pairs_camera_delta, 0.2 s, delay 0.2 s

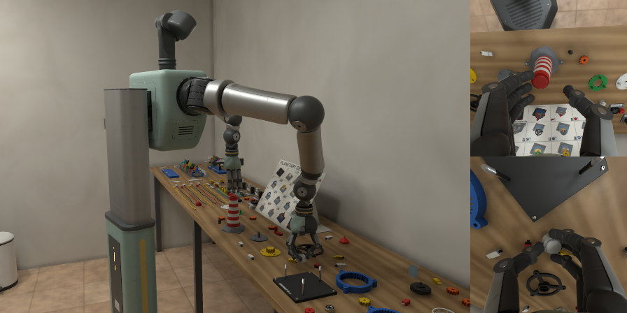R 235 342 1356, 0 99 15, -99 -2 15, 27, tips 0 -16 142, 23 9 142, 0 30 148, -23 9 142. L -15 140 1771, 0 99 16, -24 -15 96, 52, tips 0 34 145, 23 -31 146, 0 -35 147, -23 -31 146. Base. Camera 602, -1 -99 -15

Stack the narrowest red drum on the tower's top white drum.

R: position x=-30 y=-77 z=+42 rotation rx=-0.1 ry=+0.0 rz=+0.1 grip=-14 thumb thumb_x=+0 thumb_y=+5 thumb_z=-1 index index_x=+0 index_y=+5 index_z=+2 middle middle_x=+0 middle_y=-18 middle_z=-4 ring ring_x=+0 ring_y=+5 ring_z=+2 | L: position x=-36 y=-8 z=+68 rotation rx=-0.3 ry=-4.2 rz=-0.7 grip=-1 thumb thumb_x=+0 thumb_y=+1 thumb_z=+0 index index_x=+0 index_y=-1 index_z=+0 middle middle_x=+0 middle_y=+2 middle_z=+0 ring ring_x=+0 ring_y=-2 ring_z=+0 | base forward=+0 left=+0 turn_left=+0.0
